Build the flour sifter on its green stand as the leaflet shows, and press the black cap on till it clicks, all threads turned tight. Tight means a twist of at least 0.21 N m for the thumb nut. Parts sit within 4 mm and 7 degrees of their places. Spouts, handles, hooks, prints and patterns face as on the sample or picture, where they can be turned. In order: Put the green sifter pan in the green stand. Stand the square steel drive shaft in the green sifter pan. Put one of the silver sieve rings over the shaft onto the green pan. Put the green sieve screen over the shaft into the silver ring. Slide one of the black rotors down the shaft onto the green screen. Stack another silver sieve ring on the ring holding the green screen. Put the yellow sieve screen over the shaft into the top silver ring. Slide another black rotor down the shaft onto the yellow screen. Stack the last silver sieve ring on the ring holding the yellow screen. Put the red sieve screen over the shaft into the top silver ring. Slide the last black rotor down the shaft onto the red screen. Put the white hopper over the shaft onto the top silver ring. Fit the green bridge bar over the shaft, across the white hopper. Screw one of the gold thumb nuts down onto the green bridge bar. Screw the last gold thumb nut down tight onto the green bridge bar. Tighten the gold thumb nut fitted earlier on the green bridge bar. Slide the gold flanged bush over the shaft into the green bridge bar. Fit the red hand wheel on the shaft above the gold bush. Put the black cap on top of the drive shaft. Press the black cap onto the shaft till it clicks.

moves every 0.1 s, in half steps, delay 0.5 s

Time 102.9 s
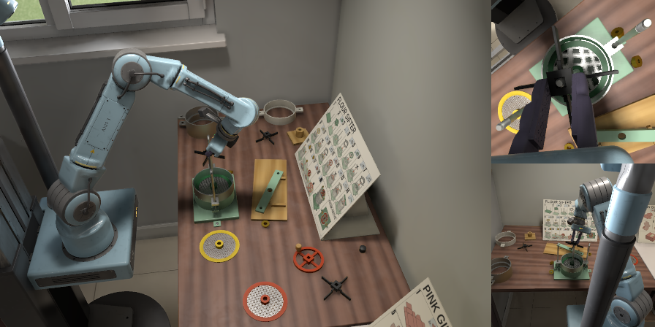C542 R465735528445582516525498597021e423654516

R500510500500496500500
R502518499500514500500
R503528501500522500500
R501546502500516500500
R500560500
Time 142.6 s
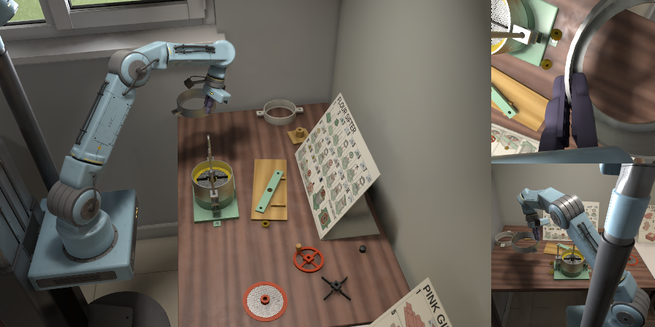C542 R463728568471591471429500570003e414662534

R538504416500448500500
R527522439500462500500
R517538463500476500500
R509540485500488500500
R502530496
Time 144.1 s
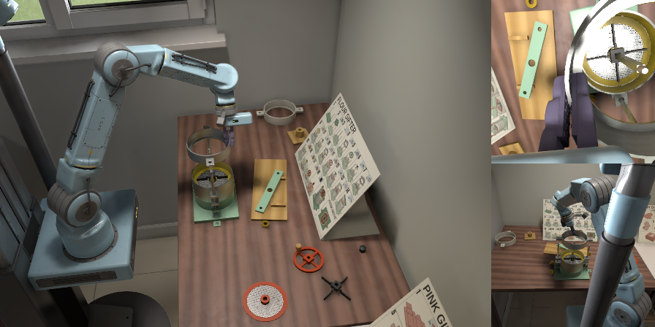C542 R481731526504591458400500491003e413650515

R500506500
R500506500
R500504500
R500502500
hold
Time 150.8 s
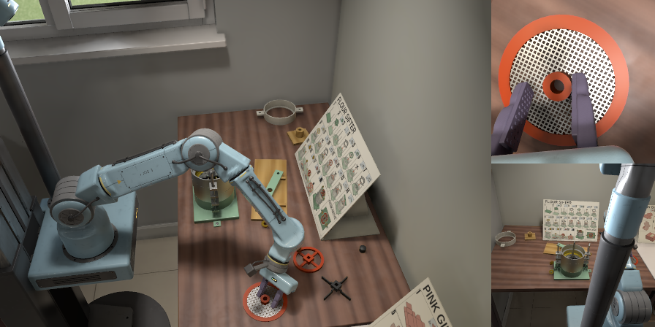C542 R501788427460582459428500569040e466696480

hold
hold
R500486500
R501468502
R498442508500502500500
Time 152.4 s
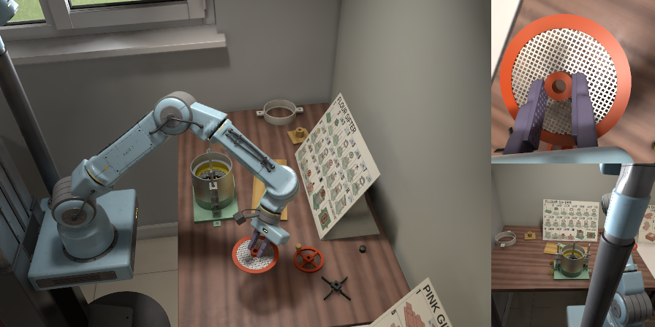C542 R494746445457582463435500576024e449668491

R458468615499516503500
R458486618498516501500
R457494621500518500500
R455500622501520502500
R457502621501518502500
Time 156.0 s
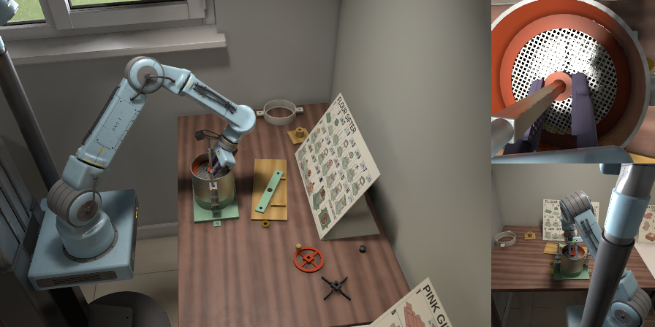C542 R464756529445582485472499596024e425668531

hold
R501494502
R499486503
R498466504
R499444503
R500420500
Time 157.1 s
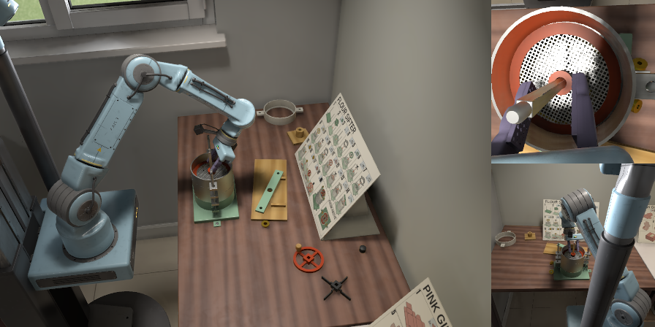C542 R464747529445582485472499596036e422662527

R556494432498462501500
R567524420498454501500
R575542413500450500500
R577548409500450500500
R574550412500450500500
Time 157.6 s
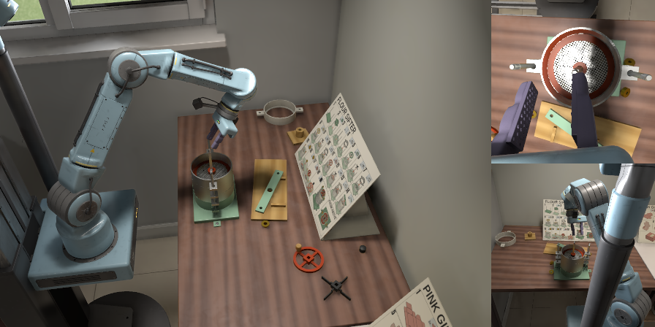C542 R468722524447582479462498592036e420655518

R576550412499450498500
R580550410501448497500e538526482
R578550414501448497500
R576550415499448498500
R578550414499448498500
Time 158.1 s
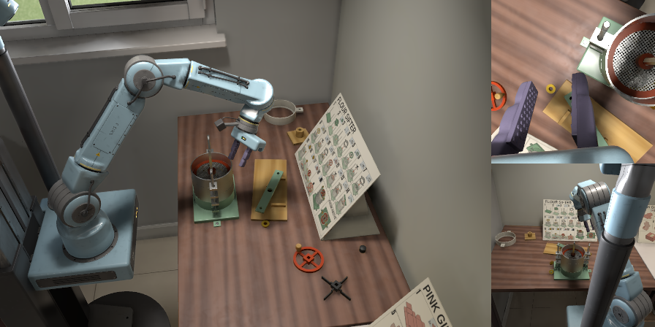C542 R487730501460582458426498567036e432661513

R581550412502448499500
R579550415502450499500
R577550417501450497500
R578550418501448497500
R579550415501448497500
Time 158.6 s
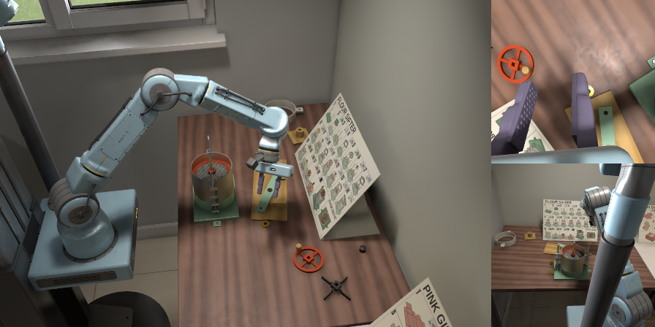C542 R508743477485582444403499524036e443668506

R579550415501448497500
R576548419502450499500
R574546423502452499500
R565546431501456497500
R548544450501466497500
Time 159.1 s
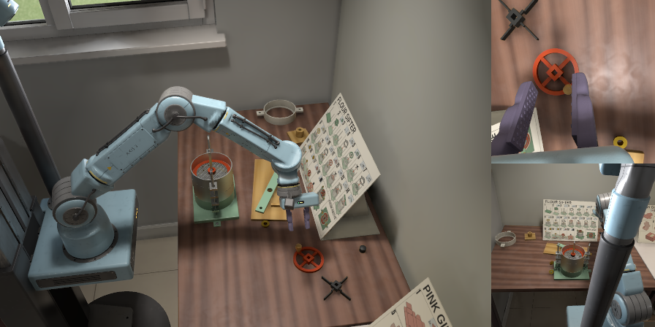C542 R530756453512582444403499477036e454676490

R533540469501478497500
R516536485502490499500
R505524497
hold
hold
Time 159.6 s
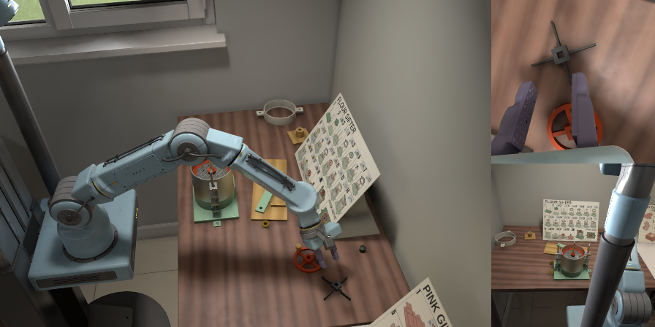C542 R548769433535582454422499438036e462687470

hold
hold
R500514500
R501528502
R501538502498502501500
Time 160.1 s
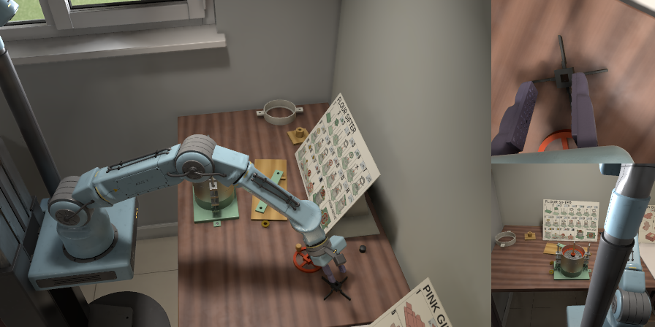C542 R552775430538582458426500433036e464691467

R501538502
R502530503
R504520502
R504510502
hold
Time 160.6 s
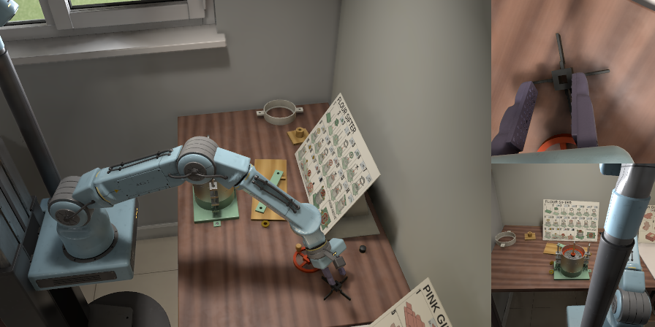C542 R552780430538582457426499433036e466695468

hold
R499500498500500500464
hold
hold
hold
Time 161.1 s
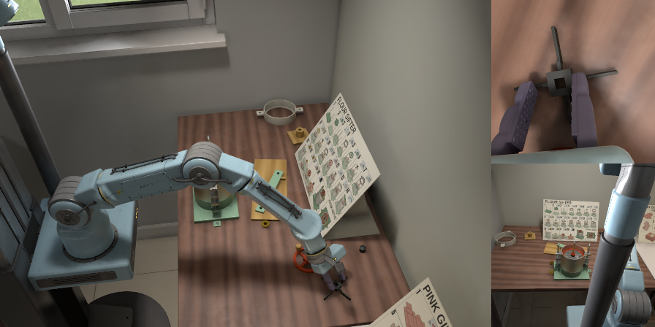C542 R553785431538582457425499433036e467698468

hold
hold
hold
hold
R500486500
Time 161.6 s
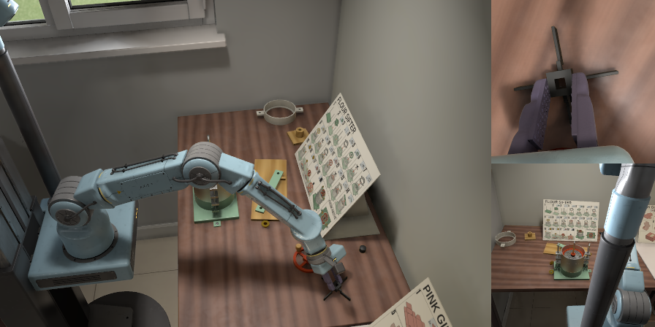C542 R552785430538582457425499433021e467698468

R499468503
R492446510502506499500
R481428519500514500500
R463420538500526500500
R448422555500538500500
R437422565498544501500
R435420569498548501500
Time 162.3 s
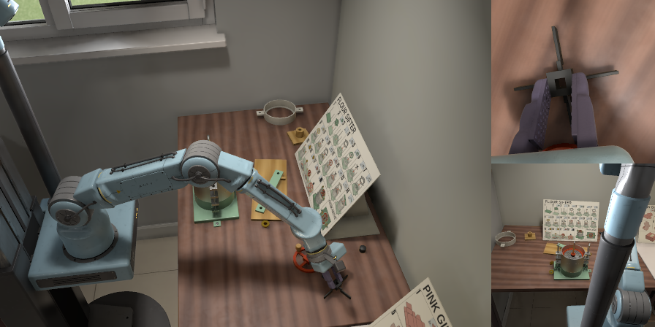C542 R552781431538582457425499434021e466694469

R433418570500548500500
R431418571501548502500e459458565
R431418571499550503500e460466559
R434418574499550503500
R430418576500550500500
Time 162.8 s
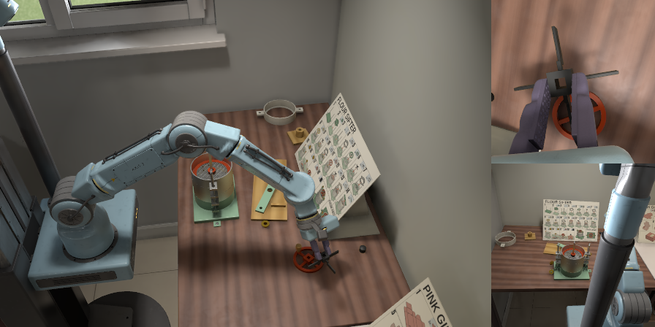C542 R539759444523582447408500460021e456677485

R427424578500552500500
R425436582499554503500
R420446590499558503500
R415464596501562502500
R413480597501564502500
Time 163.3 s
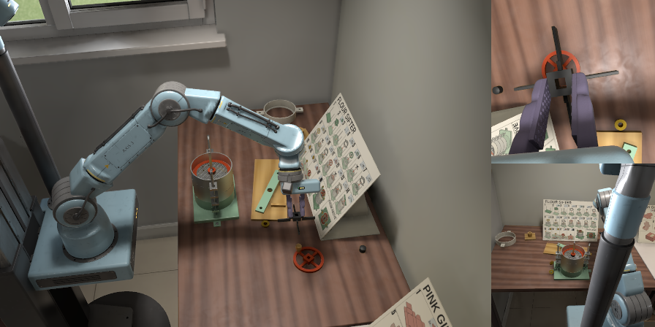C542 R521736464497582443400500505021e444666500

R411494601499566503500
R412502603499564503500
R414506603501564502500e462488534
R414506603500564500500e456486536
R422506596500558500500e456484528
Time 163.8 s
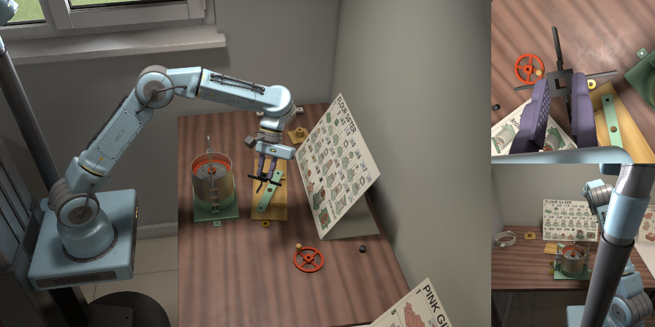C542 R499722488469583453417500555021e435662509

R430506586501554502500e457486526
R447512565501542502500
R464522547500530500500
R480528525500516500500
R492528510
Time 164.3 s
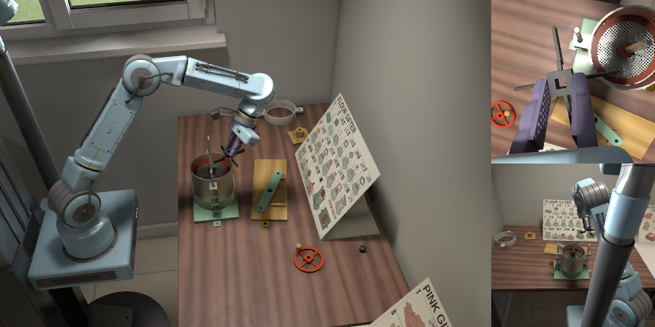C542 R476722516447582479462500593021e424657518

R499518503
hold
hold
R501506497500502500500
R501514497
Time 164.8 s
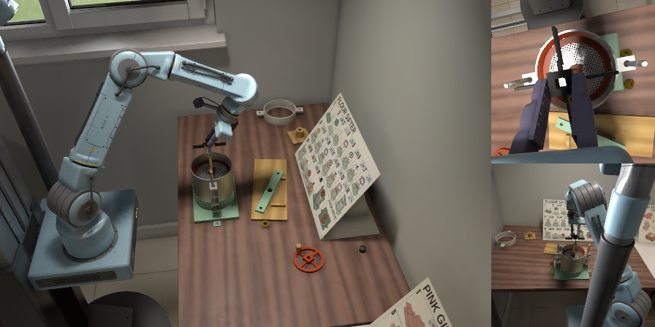C542 R465727529443582495490499600021e418657523

R501516497
R500516500
R500516500
R500520500
R500530500
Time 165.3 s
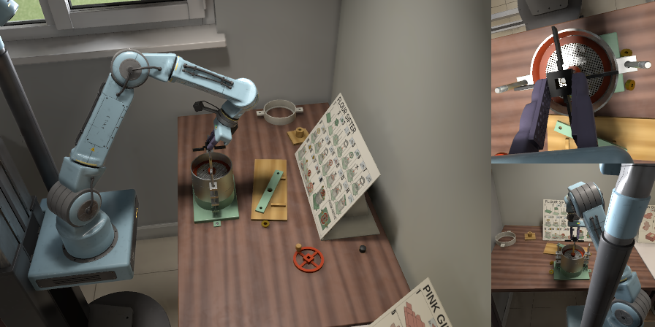C542 R465730529443582496491499600021e419658524

R500544500
R500556500
R500562500e515530526
R500554500e512530526
R500540500
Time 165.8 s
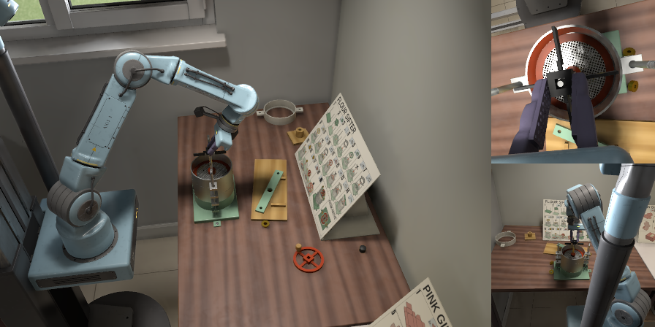C542 R465736529443582496491499600021e421660526

R500526500
R500516500
R500508500
hold
hold
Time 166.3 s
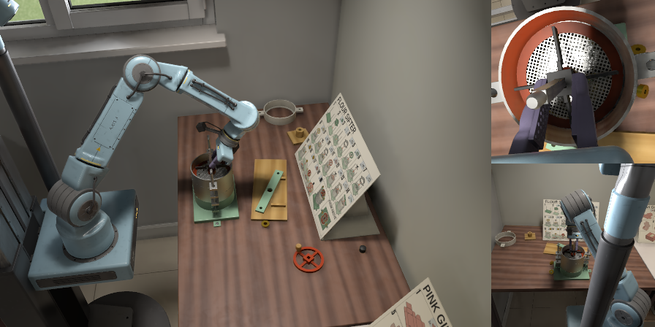C542 R465750529443582496491499600021e424667531

R500500500500500500510
hold
hold
hold
R499498503
R499490503
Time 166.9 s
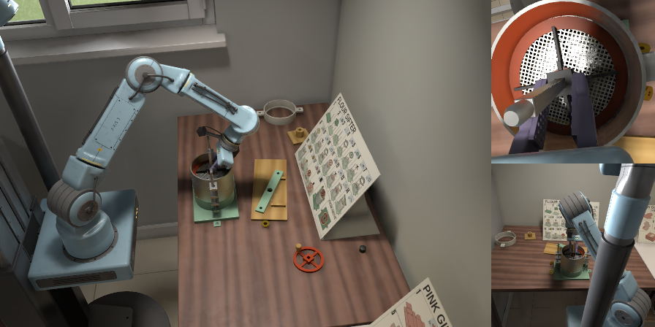C542 R465753529443582496491499600021e425668532

R501476504
R499452503
R499430503
R503416505499494498500e478466476
R509414513498488497504e481472481
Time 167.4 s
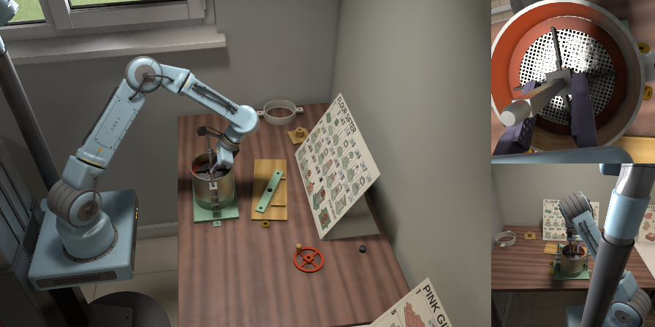C542 R465752529443582496491499600031e424668532

R516440528495478496500
R526472543491466494500
R536508560489454490500
R542530573490444485500
R548540578491438482500
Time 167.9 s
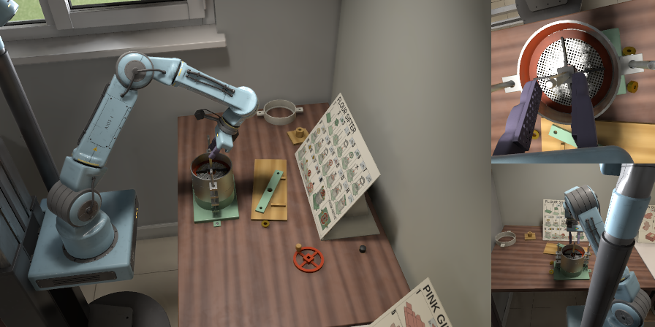C542 R466733531444583492487500599034e419660526

R551542582491436479500
R553544585493434478500e496560560
R552546588496434479500e494560557
R555546588500436478500e493554545
R556544590502434477500
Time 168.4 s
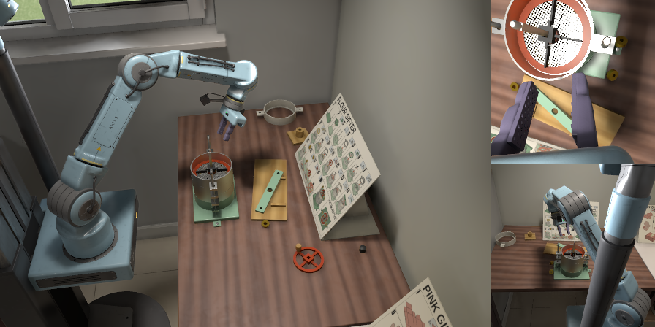C542 R476734547464586463446513583035e421669536

R553542589505434478500
R552544595507432478500
R554544594509432480500
R552544595511432481500
R552542598514432481500
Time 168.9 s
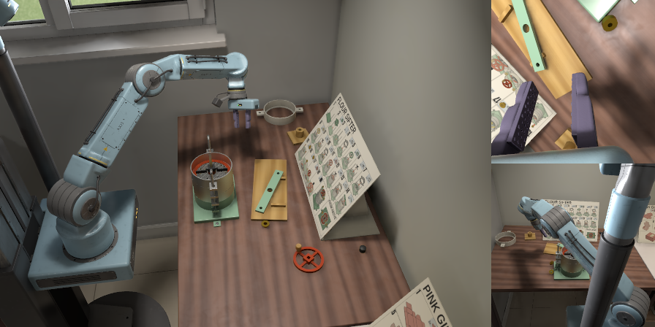C542 R491746571510587452412530537035e421685550

R550542599516432485500
R548542600517430486500
R544542598518432488500
R542542597520432490500
R540540591521436491500
